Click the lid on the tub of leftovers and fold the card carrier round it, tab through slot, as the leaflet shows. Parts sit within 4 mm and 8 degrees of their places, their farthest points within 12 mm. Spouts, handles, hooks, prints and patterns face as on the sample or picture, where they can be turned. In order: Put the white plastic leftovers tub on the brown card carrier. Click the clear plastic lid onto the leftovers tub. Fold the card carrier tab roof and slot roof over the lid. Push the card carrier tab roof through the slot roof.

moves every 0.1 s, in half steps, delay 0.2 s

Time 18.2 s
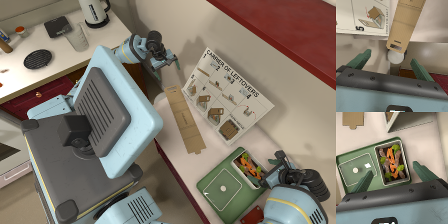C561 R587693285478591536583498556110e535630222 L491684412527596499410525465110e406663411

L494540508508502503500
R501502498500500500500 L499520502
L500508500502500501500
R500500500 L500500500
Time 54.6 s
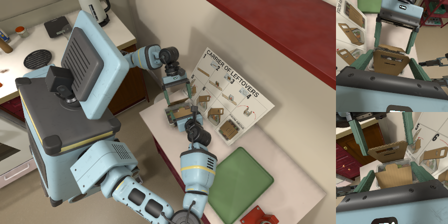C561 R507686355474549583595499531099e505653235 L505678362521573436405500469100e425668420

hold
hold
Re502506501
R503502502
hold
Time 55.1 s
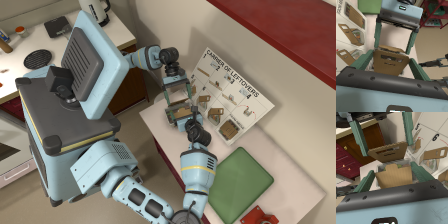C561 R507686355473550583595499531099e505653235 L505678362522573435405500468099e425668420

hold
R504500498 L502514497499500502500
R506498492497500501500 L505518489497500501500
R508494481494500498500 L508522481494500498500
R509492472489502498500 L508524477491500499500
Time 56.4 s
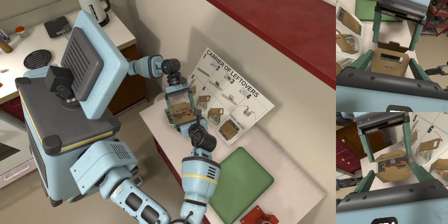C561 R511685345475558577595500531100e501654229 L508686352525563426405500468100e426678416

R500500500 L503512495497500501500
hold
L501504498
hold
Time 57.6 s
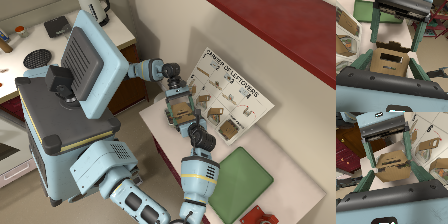C561 R511685345475559577595500531099e501654229 L509688350525561425405500469099e426680415

R500502500 L496486517505498503500
R500504500 L492474530511498505500
L488470540517500507500
L488470547518498505500
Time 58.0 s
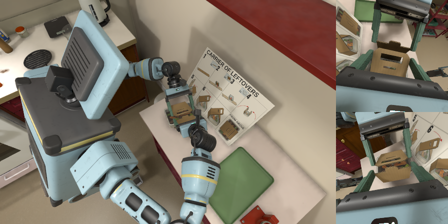C561 R511685345475558577595500531099e501654229 L508686352524563426405499469100e426679416

L487472552519498503500
L485476555521498505500
L485484555520498506500
L483492554518498505500
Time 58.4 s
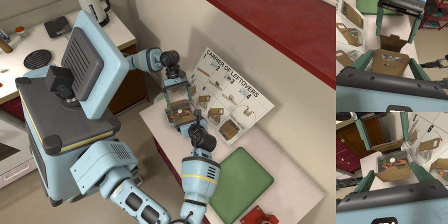C561 R511685345475558577595500531099e501654229 L505679364521574436405500469100e425668420

L485496550518498505500
L489498541514498504500
L493500529509498504500
L496502517506498502500
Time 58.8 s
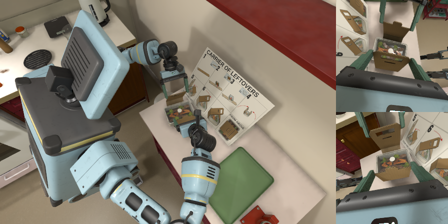C561 R511685345475558577595500531100e501654229 L501678373518581444405500469100e423664423

hold
hold
hold
R499500502 L503504499
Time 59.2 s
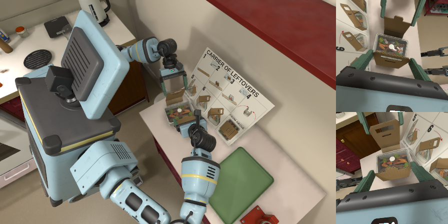C561 R511685345475558577595500531099e501654229 L501678376517583446405499469099e422663424

R497500508502500501500 L503508499
R493500522508500503500 L502510501
R488500535511500505500 L499510504
R484502545514500504500 L500510507
R484504549516500506500 L499508509
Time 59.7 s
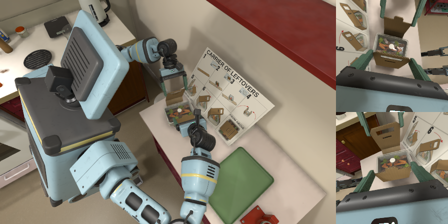C561 R510685348475555579595500531100e502653231 L500678376517583447405500469099e422663425

R485508550517500507500
R485510548516502506500
R486512542516500506500
R488512533514500505500
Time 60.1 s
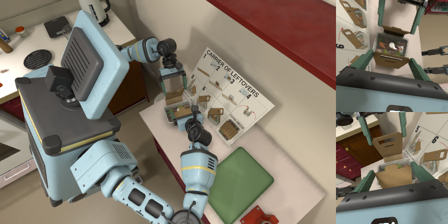C561 R507685358473545585595500531100e506653237 L500679378517583447405500469099e422663425

R490512525509500504500
R493508517507498504500
R496506509
hold
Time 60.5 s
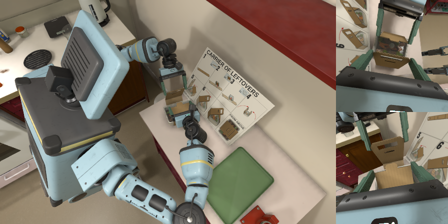C561 R505687364472537589595499530100e508656240 L500679377517583447405500468099e422663425

hold
R498502503501500503500
R498504503502500504500 L502504497
R497504505505500503500 L505502489498500499500
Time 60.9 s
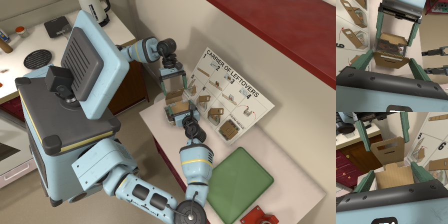C561 R504688365472536589595499531099e508656241 L500679377517583447405500468099e422663425

R497506505507500504500 L509502480496500499500
R497504505 L511502469492500497500
R497504505503498502500e503502507 L513504463489500495500
Re502498504 L513506463489500495500e507524486
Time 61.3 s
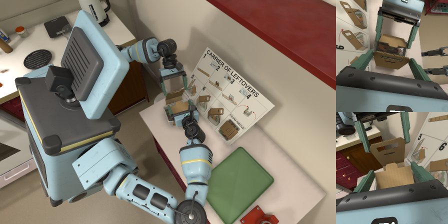C561 R504688366472532590595499530100e508658241 L501679375518582446405499468100e423664424

R499502502501498503500 L513508466489500498500
L511508473
L508506481494500498500
L503506488
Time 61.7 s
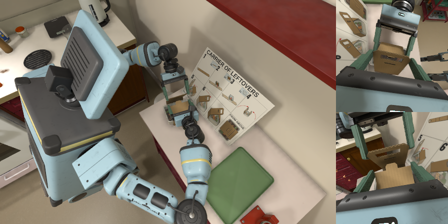C561 R504688367471531591595499530099e509658241 L503679368520578441405500468100e424667421

hold
hold
L503506495
R500502500502500504500 L505508489500500500500
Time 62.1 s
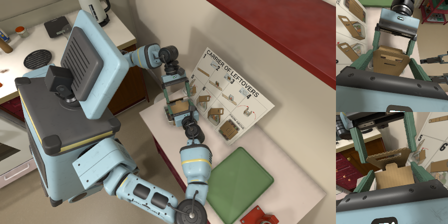C561 R504688367471531591595499530099e509658241 L504679366520577440405500468099e424668421

R498502499505500503500e500500500 L506510484502500501500
R501502498505498503500e499500497 L506510484
R500502500505498503500 L506510487502500501500
R500502500505500503500 L505508489
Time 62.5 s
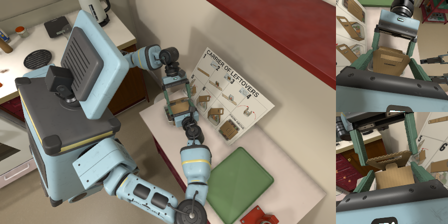C561 R504688366471528592595499531099e509658241 L505680364520578441405500468099e425667419

R500502500505500503500 L505510489502502501500
R500502500 L505510489
R501502498505498503500e500502500 L504512486502500501500
R501500498505498503500 L506512484
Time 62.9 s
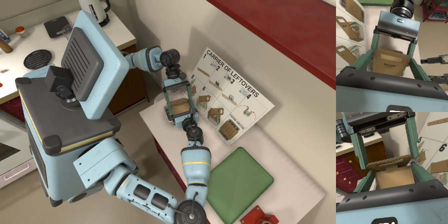C561 R504688366471524592595499530099e508660241 L505681362519579442405500468099e426667418

R501500498505500503500 L506512484
R499498502 L506512484500502500500
hold
R497496505
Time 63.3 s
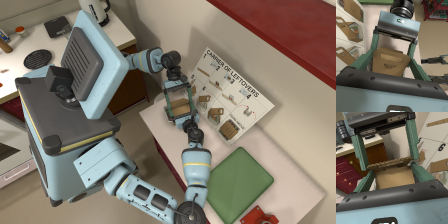C561 R505689365471521593595499530100e508661239 L506683361519580444405500468099e427666416

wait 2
R496494507501498503496 L503508492498500499496
Re504490508
R494492508
R494490508
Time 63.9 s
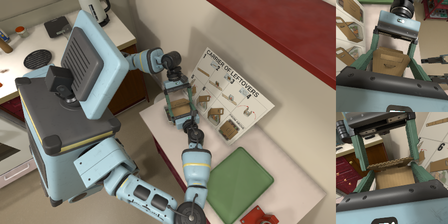C561 R505689365470522593595499530099e508660240 L506683361519581444405500468099e427666416

R493490510e504492508 L502508489
R493488510e505488511
hold
hold
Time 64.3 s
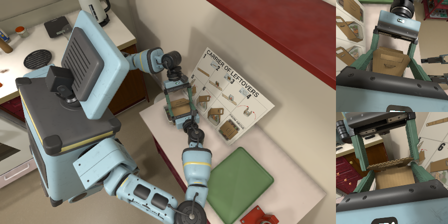C561 R505689365470522593595499531099e508659240 L506683361518581444405499468099e428666416

hold
R496492507503500502507 L501508491497502498507
R497494505 L501506496
R498496503 L498504499498500499500
R499498502502498501500 L498502503
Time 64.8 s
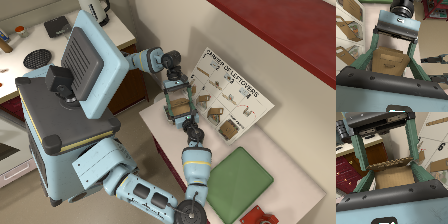C561 R505689366470522593595500530099e508659240 L506683361518581444405499468099e427666416

L498502506
L498500506
R501498498
hold
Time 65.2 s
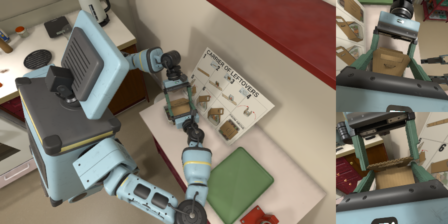C561 R504689366470521593595499531099e508659241 L505682362519580443405499468099e427667417

hold
R501500498 L500502500
R500500500500500500510 L501504498
R500500500500500500509
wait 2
